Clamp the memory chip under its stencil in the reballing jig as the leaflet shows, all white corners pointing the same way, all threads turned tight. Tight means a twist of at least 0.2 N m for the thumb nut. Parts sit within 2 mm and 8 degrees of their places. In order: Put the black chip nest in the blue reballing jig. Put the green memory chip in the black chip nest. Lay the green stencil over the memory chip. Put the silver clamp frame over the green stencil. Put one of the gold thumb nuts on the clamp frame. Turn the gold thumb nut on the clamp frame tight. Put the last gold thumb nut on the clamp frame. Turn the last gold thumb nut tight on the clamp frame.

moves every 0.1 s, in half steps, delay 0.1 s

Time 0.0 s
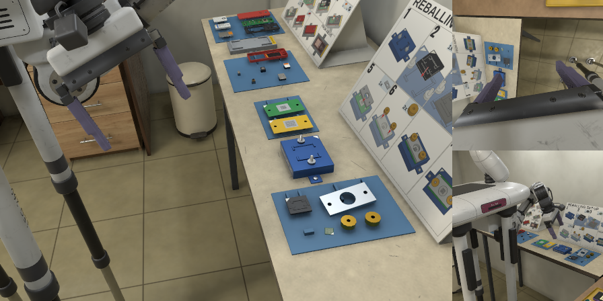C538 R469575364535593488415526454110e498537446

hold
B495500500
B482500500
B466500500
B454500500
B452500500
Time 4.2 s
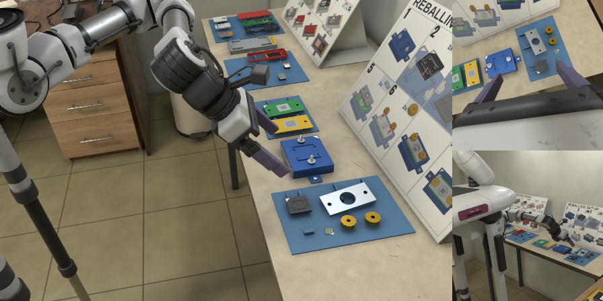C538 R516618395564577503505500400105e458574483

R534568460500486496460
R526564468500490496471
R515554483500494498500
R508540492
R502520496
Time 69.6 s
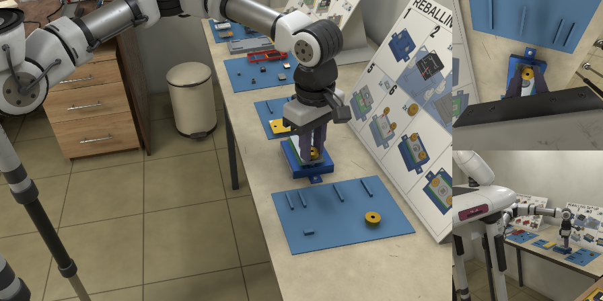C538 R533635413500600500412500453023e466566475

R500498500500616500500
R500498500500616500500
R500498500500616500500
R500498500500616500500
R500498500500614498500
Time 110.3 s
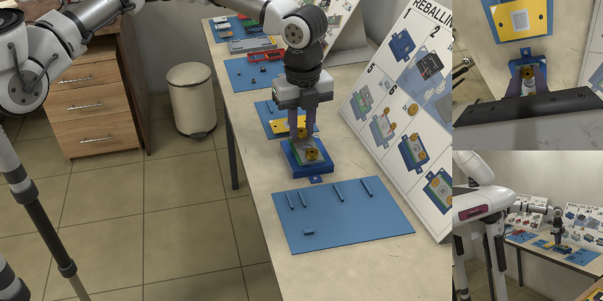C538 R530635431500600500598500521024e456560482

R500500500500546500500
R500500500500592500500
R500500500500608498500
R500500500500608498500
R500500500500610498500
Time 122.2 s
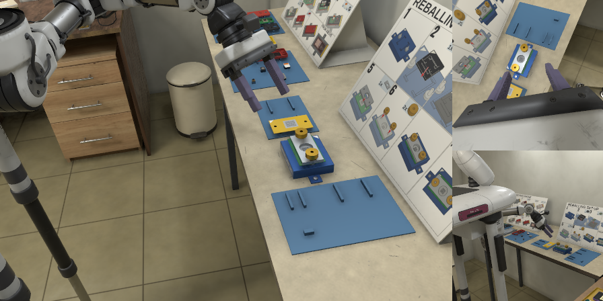C538 R515612429545577455429500429070e412574505

R498498500496488496500
R500500500
hold
hold
hold
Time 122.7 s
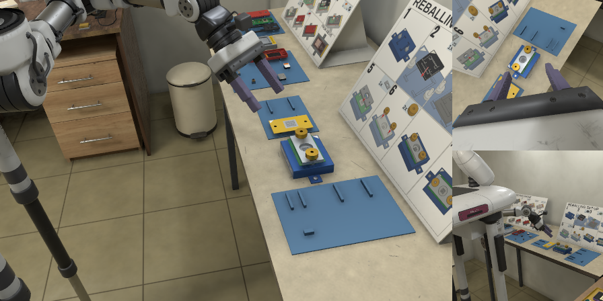C538 R514611429552574458438500422070e408573506

hold
hold
hold
hold
hold
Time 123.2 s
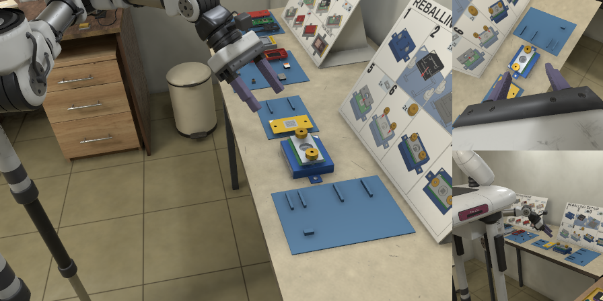C538 R514611429552574458438500422070e408573506

done
